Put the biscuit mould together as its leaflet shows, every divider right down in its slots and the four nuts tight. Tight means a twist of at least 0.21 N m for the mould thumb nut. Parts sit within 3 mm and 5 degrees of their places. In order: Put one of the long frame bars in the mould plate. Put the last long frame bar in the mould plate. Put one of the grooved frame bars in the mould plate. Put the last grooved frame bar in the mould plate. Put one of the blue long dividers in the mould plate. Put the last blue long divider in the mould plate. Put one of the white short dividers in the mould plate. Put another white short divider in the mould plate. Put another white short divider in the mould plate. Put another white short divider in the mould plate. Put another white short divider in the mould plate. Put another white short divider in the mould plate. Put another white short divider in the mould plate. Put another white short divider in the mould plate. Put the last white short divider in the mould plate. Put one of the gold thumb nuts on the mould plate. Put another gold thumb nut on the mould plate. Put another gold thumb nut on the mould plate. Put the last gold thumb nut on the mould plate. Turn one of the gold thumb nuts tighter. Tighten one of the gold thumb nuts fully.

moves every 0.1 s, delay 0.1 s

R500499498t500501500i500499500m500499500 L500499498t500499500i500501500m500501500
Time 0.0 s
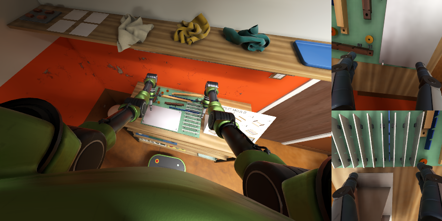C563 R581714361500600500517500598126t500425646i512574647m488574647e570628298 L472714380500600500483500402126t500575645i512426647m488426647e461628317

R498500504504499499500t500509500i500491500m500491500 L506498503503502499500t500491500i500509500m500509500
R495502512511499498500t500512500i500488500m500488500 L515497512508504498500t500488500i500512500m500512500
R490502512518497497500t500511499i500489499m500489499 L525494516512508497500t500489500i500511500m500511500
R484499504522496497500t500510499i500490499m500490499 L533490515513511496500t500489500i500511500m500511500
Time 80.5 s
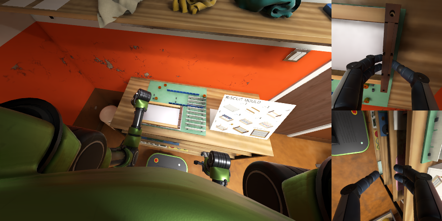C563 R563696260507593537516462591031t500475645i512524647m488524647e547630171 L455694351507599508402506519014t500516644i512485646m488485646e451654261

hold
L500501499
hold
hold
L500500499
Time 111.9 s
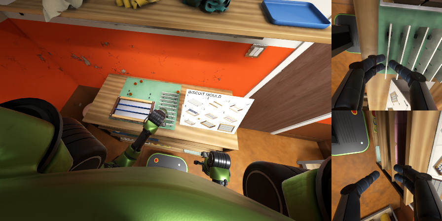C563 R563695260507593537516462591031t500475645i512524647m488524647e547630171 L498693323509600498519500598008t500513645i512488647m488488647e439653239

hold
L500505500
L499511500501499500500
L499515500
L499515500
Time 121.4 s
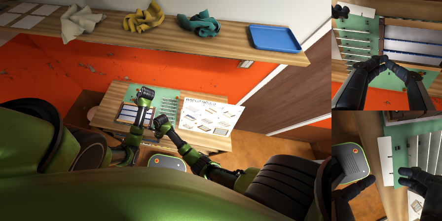C563 R493718310506596527527472592044t500469630i512530631m488530631e549653245 L462689350510599506402509518000t500505644i512495646m488495646e452654262

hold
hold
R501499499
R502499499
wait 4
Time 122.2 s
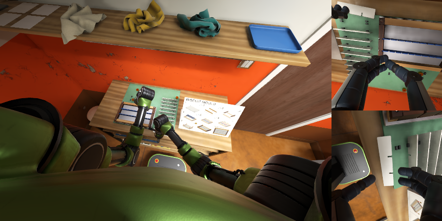C563 R493718310506596527527472592044t500469630i512530631m488530631e549654245 L462689350510599506402509518000t500505644i512495646m488495646e452654262

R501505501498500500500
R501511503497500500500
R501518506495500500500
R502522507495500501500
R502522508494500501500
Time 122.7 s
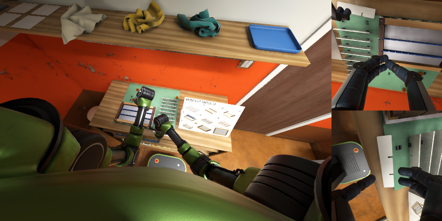C563 R493721311506597525527474593044t500469630i512530631m488530631e548653247 L462689350510599506402509518000t500505644i512495646m488495646e452654262

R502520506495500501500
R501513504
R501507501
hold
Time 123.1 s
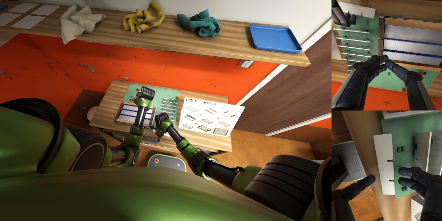C563 R494728313505598519527480594044t500469630i512530631m488530631e546652251 L462689350510599506402509518000t500505644i512495646m488495646e453654262

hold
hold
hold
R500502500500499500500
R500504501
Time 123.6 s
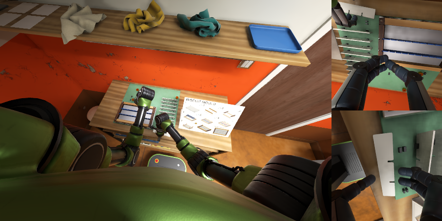C563 R494728314505598519527480594044t500469630i512530631m488530631e545652251 L462689350510599506402509518000t500505644i512495646m488495646e452654262

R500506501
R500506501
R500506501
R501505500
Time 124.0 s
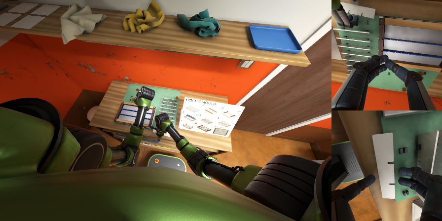C563 R494730314505598519526480595044t500469630i512530631m488530631e545652252 L462689350510599506402509518000t500505644i512495646m488495646e453654262

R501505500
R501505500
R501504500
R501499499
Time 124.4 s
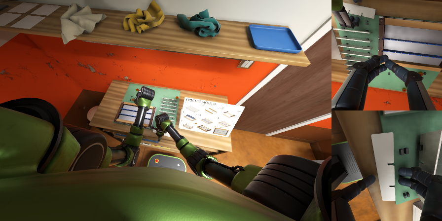C563 R494732315505598519526481595044t500469629i512530631m488530631e545652253 L462689350510599506402509518000t500505644i512495646m488495646e452654262

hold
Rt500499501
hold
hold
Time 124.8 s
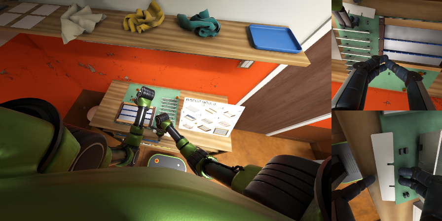C563 R494731315505598519526481595044t500469629i512530631m488530631e545652253 L462689350510599506402509518000t500505644i512495646m488495646e453654262

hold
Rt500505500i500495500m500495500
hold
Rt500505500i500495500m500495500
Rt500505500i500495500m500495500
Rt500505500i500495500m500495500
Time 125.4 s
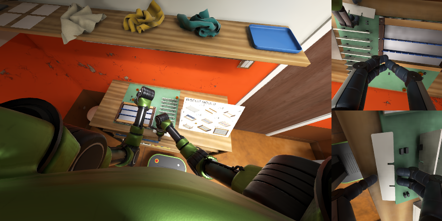C563 R494731314505598519526480595035t500474630i512526630m488526630e545652253 L462689350510599506402509518000t500505644i512495646m488495646e452654262

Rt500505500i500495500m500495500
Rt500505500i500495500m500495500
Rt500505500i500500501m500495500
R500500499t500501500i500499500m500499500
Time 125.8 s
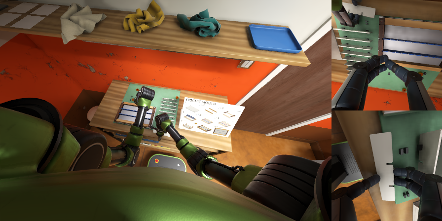C563 R494731314505598519526480595024t500479630i512520631m488520631e545652253 L462689350510599506402509518000t500505644i512495646m488495646e452654262

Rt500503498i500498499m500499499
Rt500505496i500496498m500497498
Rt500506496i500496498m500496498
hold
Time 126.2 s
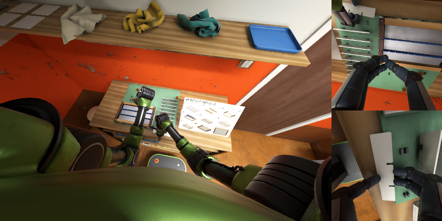C563 R494731314505598519526480595024t500480630i512520631m488520631e545652253 L462689350510599506402509518000t500505644i512495646m488495646e452654262

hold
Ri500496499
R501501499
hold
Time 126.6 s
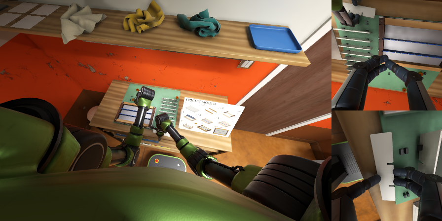C563 R494731315505598519526480595023t500480629i512520630m488520630e545652253 L462689350510599506402509518000t500505644i512495646m488495646e452654262

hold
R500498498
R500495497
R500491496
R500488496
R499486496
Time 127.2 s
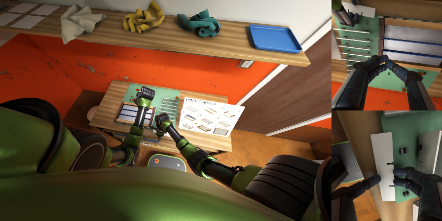C563 R494730314505598519526480595023t500480629i512520630m488520630e545652252 L462689350510599506402509518000t500505644i512495646m488495646e453654262

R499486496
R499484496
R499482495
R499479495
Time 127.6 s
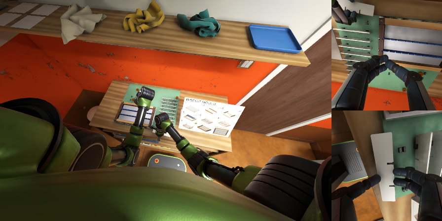C563 R493726313505598519526480595023t500480629i512520630m488520630e546652251 L462689350510599506402509518000t500505644i512495646m488495646e452654262

R499477494
R499478494
R499480494
hold
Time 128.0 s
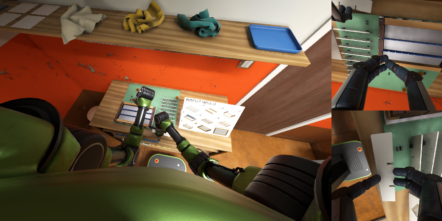C563 R493720312505598519526480595023t500480629i512520630m488520630e547653249 L462689350510599506402509518000t500505644i512495646m488495646e452654262

R500492497
hold
hold
hold
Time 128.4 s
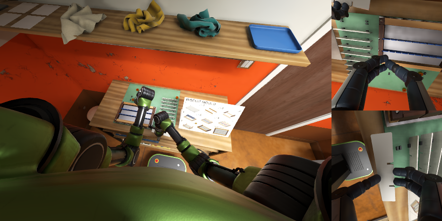C563 R493717311505598519526480595023t500480629i512520630m488520630e547653249 L462689350510599506402509518000t500505644i512495646m488495646e452654262

hold
R497498501498504505500 L503497498501500496500t500501500i500500499m500500499
R492496503496509511500 L506495497501500492500t500504501i500496500m500496500
R488492506494515518500 L508492497502500488500t500508502i500492501m500492501
R485488509493519523500 L510490497503500484500t500509501i500492501m500492501
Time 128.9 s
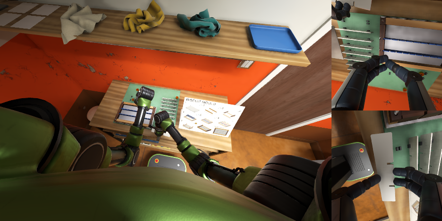C563 R492716311502598517530483594023t500480629i512520630m488520630e547653249 L463689350513599507402511518000t500506644i512494646m488494645e452654262

R484483512492523527500 L511486497503499482500
R484478516491525529500 L512483497504499480500i500497500
R485472521490527531500 L513480498504500478500
R487466526489528533500 L513477498505500477500m500499500
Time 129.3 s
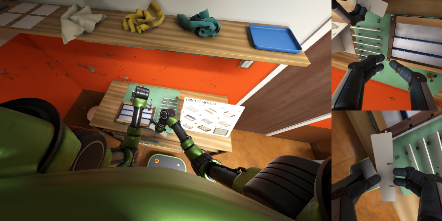C563 R486712314480597511552501586023t500480629i512520630m488520630e550653249 L466685349530595510406528518011t500515645i512487647m488487646e451654260

R492461531488529534500 L513473498506501477500
R497456535488529534500 L512471498506500477500
R503454537488529533500 L512469498506501478500
R507453537489528531500t500505498i500495498m500495498 L511469498506501479500
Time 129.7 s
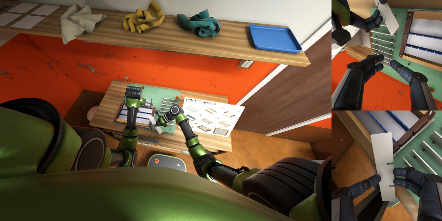C563 R482701323451587510569532565023t500480629i512520630m488520630e553653249 L471678349551584515415548520012t500515645i512486647m488486646e450655257

R512455535490525529500 L509469498506501482500
R515457533491522526500 L508471497506501484500
R516463528492519522500 L506475497506501487500
R515470523494515518500 L505479497505501489500
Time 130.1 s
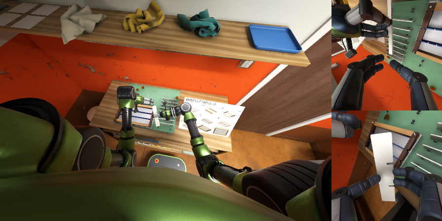C563 R484687335430569517569560540023t500479629i512520630m488520630e555653248 L474668349568571519426563524012t500515645i512486647m488486646e450655256

R511479515496510512500 L503486498503501492500
R507488508498506507500 L502491499
R503494503499503504500
R501497501
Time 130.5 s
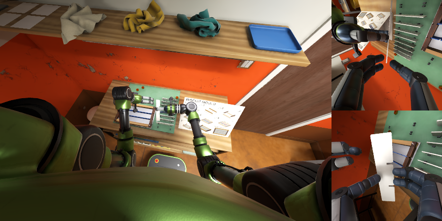C563 R488679341423559523564572528023t500479629i512520630m488520630e556654248 L475663349574564521433569528012t500515645i512486647m488486646e450655255

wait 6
L500499498
hold
hold
hold
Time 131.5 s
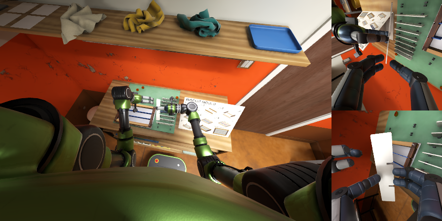C563 R488678342422557524562574526023t500479629i512520630m488520630e556654248 L475662349575563521434570528012t500515645i512486647m488486646e450655255

hold
L506504500500500499500
L512509503500500498500
L517513504500501497500
L517514505500501497500
L513510503
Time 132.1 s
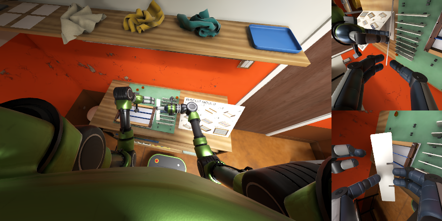C563 R488678342422558524562574526023t500479629i512520630m488520630e556654248 L478665349576562521435571528012t500515645i512486647m488486646e450655255

hold
hold
hold
hold
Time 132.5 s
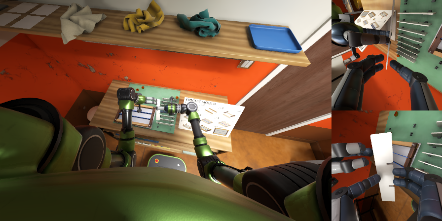C563 R488678342422558524562574526023t500479629i512520630m488520630e556654248 L481667350577560520436572528012t500515645i512486647m488486646e450655254

L503503500500500499500
L507506501500500498500
L510509502
L511509502
L508506501
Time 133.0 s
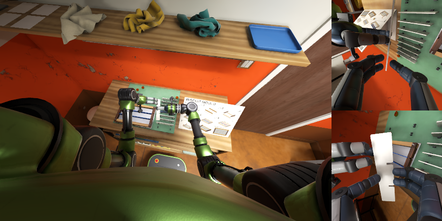C563 R488678342422558524562574526023t500479629i512520630m488520630e556654248 L483669351578559520437573528012t500515645i512486647m488486646e450655254

hold
hold
hold
L501500499t500496500i500504500m500504500
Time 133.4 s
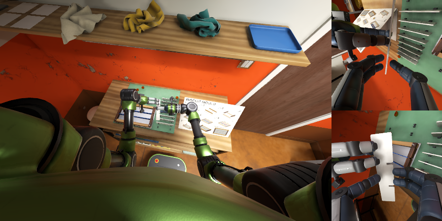C563 R488678342422557524562574526023t500479629i512520630m488520630e556654248 L485670351578559520438573528012t500515645i512486647m488486646e450655254

Li500505500m500505500
Lt500496500i500505500m500505500
Lt500496500i500505500m500505500
Lt500496500i500505500m500505500
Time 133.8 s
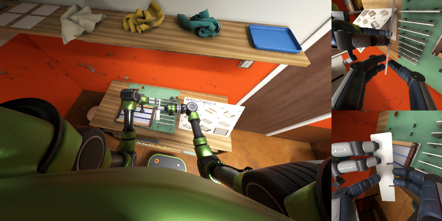C563 R488678342422558524562574526023t500479629i512520630m488520630e556654248 L485670352578559520438573528004t500511645i512490647m488490647e450655254

Lt500495500i500505500m500505500
Lt500494497i500505498m500505498
Lt500486492i500511494m500511494
Lt500480488i500515491m500516491
Lt500481489m500515492
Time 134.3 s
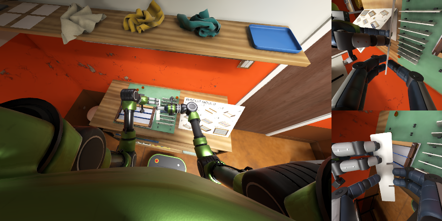C563 R488678342422557524562574526023t500479630i512519630m488519630e556654248 L485670352578559520438573528000t500508644i512494646m488494646e450655254

Lt500481490i500515492m500515492
hold
Rt500505498i500497499m500497499
Rt500502500i500499500m500499500
Rt500499500i500501500m500501500
Rt500498500i500502500m500502500
Rt500496500i500504500m500504500
Rt500495500i500505500m500505500
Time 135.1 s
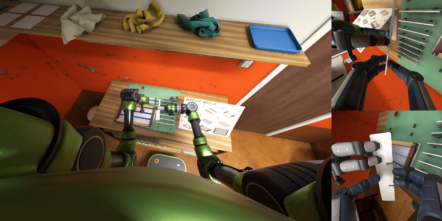C563 R488678342422557524562574526025t500478630i512520630m488520630e556654248 L485670352578559520438573528000t500508644i512494646m488493646e450655254

Rt500491499i500509500m500509500
Ri500508500
Rt500495500
hold
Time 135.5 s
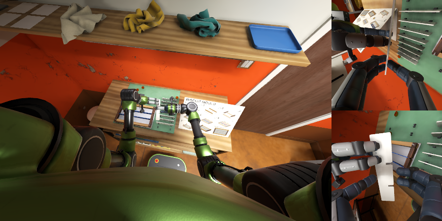C563 R488678342422558524562574526041t500470629i512528630m488528630e556654248 L485670352578559520438573528000t500508644i512494646m488493646e450655254

Rm500501500
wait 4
R503498498
R505496497
R509493496
R512490495
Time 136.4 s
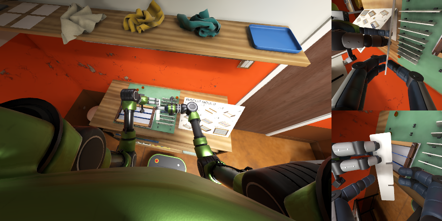C563 R488678341422558524562574526045t500468630i512531630m488530630e556654247 L485670352578559520438573528000t500508644i512494646m488493646e450655254

R516488494
R519486493
R520485492
R519486493
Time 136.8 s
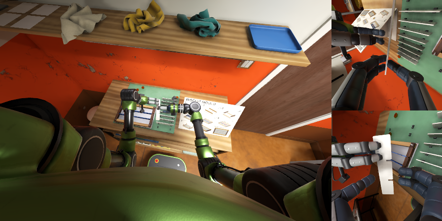C563 R493675340422557524562574526045t500468630i512531630m488530630e557654245 L485670352578559520438573528000t500508644i512494646m488493646e450655254

R514489495
hold
R503497498
hold
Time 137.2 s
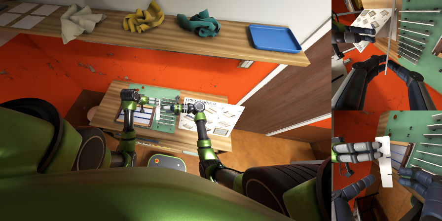C563 R497671339422557524562574526045t500468630i512531630m488530630e558654244 L485670352578559520438573528000t500508644i512494646m488493646e450655254

hold
R507505494505500495500 L499504500499500502500
R515511489511500489500 L498509500499500505500
R523517484517500483500 L497514502498500507500
R529521480520500479500 L495517502497499508500
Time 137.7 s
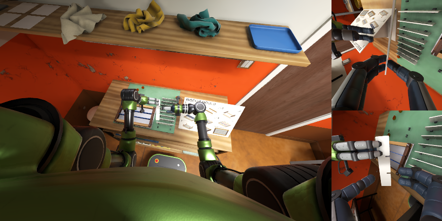C563 R499672338424559526565570529045t500468630i512531630m488530630e558654242 L485672352577560520437572528000t500508644i512494646m488493646e450655254

R534523477522498475500 L494519504497499509500t500482491m500516492
R539525473523497472500 L492521504496499511500
R544525469524495469500 L491523506496499512500
R547525465523493467500 L490524506495499513500
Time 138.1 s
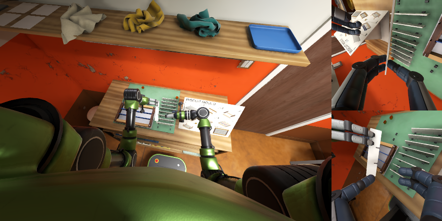C563 R509679332439568540578545543045t500468630i512531630m488530630e559655231 L483677353571568518430567525000t500508644i512494646m488493646e450655256

R549523461521491466500 L489525506495499514500
R550521457518489465500 L488526506495499515500
R551519452515487465500 L486527507495499517500
R550517448512486465500 L485527507495499518500
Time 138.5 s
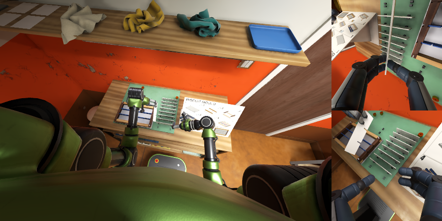C563 R524687321460575553583505556045t500468630i512531630m488530630e558653215 L479685355561578515421558521000t500508644i512494646m488493646e450654260

R548515445508485466500 L484526508494500519500
R546513442505484467500 L484525507494500519500
R543511440501484469500 L483524507494500520500
R541509439498484472500 L483522507494500520500
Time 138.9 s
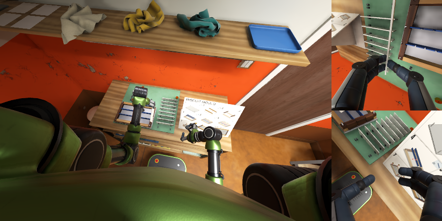C563 R540692306479579558569470566045t500468630i512531630m488530630e555648200 L474694358545589510411543518000t500508644i512494646m488493646e452654265

R537507438495485474500 L483520508494501520500
R533505438493485477500 L484518507494501520500
R529503440491486479500 L485518507495501519500
R526501442490487482500 L487519506496501517500
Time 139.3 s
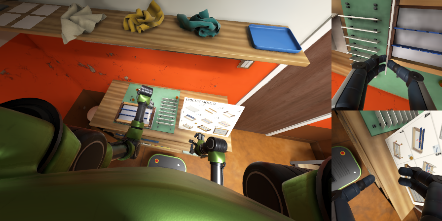C563 R552695287493584553546455577045t500468630i512531630m488530630e551641186 L468701360526597504404525516000t500508644i512494646m488493646e453653271

R523500446490488484500 L490520505497501513500
R520500450490489486500 L493521503498501509500
R516499455491491488500 L496519501
R513499462491493491500 L498517500
